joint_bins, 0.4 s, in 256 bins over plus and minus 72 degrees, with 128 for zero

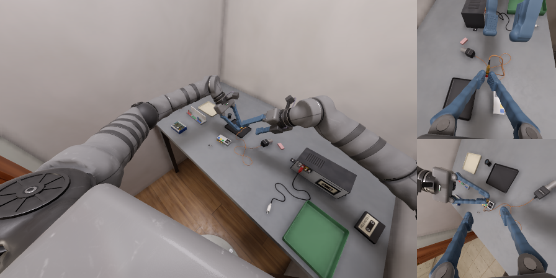R joints 70 29 -70 100 -126 71 33, 587 48 190, 28 61 -74, 34 -79 -52, 70. L joints 68 32 -66 63 -100 93 -118, 636 115 123, -8 -67 -74, -93 32 -19, 6. Camera 91 33 624, 60 28 -75, 42 -91 0

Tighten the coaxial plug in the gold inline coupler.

144 135 124 134 142 130 73 144 141 116 112 112 111 122 100 1
